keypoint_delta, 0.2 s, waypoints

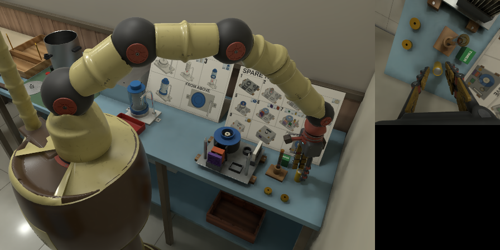R 406 913 753, 1 100 0, -1 0 100, 46. Base. Camera 969, -1 67 74, 100 2 0

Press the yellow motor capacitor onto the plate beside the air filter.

R500505500501500500501500500 B500500500
